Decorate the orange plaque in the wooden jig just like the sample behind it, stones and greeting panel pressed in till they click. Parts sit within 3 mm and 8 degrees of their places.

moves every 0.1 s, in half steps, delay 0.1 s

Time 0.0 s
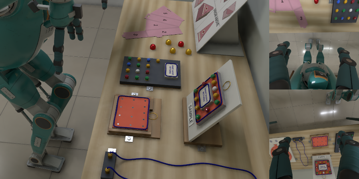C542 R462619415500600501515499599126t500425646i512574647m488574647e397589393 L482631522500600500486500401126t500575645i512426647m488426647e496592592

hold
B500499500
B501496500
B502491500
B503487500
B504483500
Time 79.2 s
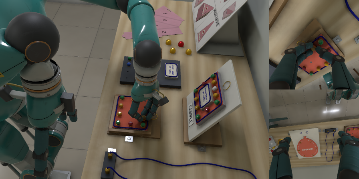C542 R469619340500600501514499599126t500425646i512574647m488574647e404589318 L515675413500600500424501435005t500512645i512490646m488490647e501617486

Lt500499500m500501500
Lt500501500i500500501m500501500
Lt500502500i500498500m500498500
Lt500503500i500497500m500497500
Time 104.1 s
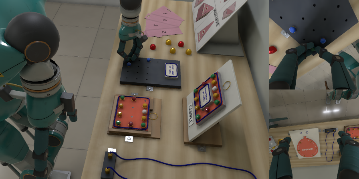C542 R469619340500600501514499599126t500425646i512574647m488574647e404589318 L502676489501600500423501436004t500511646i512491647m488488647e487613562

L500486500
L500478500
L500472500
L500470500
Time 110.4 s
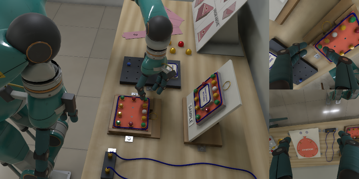C542 R469619340500600501514499599126t500425646i512574647m488574647e404589318 L521671437498600499423498437051t500538648i512470647m488470647e505616510

L529498553502530500500t500492498
L534500560500532500500
L534500562500534500500
L534500562500534500500t500498500
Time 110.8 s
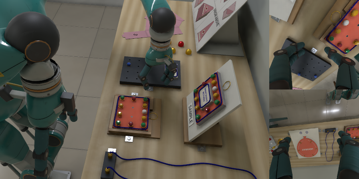C542 R469619340500600501514499599126t500425646i512574647m488574647e404589318 L526669448501600500411501455053t500537646i512466647m488467647e505615518

L534500560500532500500
L534500560500532500500
L536502562500532500500
L531502557500532500500
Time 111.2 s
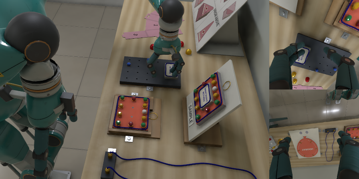C542 R469619340500600501514499599126t500425646i512574647m488574647e404589318 L533669461501600500402501478051t500535646i512466647m488466647e503614529

L526500547500532500500
L521506536502530500500
L513516523502522500500
L505516511500514500500
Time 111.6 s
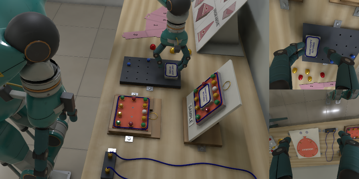C542 R469619340500600501514499599126t500425646i512574647m488574647e404589318 L539670472501600500400501502051t500535646i512466647m488466647e501614536

L503508506
hold
hold
hold
L500512498500498500500
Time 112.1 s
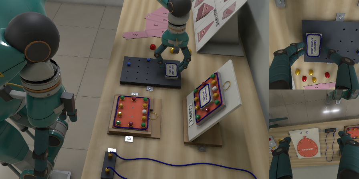C542 R469619340500600501514499599126t500425646i512574647m488574647e404589318 L540672474501600500400501508051t500535646i512466647m488466647e501615537

L500522498500496500500e500502500
L500524500
L500516500
L500510500
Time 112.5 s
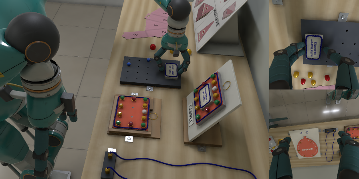C542 R469619340500600501514499599126t500425646i512574647m488574647e404589318 L540675474501600500400501506051t500535646i512466647m488466647e501616537

hold
hold
Lt500495500i500505500m500505500
hold
Li500505500m500505500
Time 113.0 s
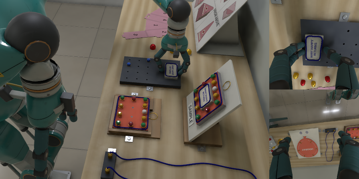C542 R469619340500600501514499599126t500425646i512574647m488574647e404589318 L540676473501600500400501506049t500534646i512468647m488468647e501616536

Lt500495500i500501500m500501500
Lt500495500
Lt500494500
Lt500497500
L500506500t500497499i500504499m500504499
Lt500494498i500506499m500506499
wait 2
Lt500494499
